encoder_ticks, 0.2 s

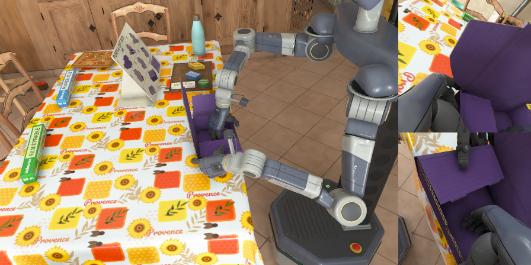R joints 20 88 -92 86 83 -78 32, 457 -29 793, -36 -25 -90, 73 51 -44, 72, tips 15 -2 124, 21 83 126, 4 87 125, -12 87 122, -27 88 109. L joints 59 37 -65 98 64 -57 56, 547 118 825, 10 -90 -43, -94 -22 25, 72, tips 18 16 122, 16 -99 125, 6 -44 75, -10 -40 67, -21 -39 60. Torso joints 430. Base. Camera 535 952 1593, 3 -78 -62, -100 3 -8
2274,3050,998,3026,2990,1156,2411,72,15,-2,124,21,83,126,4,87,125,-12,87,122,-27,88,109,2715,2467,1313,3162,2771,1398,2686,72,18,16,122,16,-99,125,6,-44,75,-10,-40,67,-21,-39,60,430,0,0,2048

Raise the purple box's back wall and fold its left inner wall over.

2267,3044,989,3012,2994,1151,2402,73,15,3,125,21,90,126,4,91,125,-12,87,122,-27,89,109,2684,2471,1333,3113,2753,1441,2694,59,9,9,123,16,-103,125,6,-44,75,-10,-40,67,-21,-39,61,429,0,0,2048
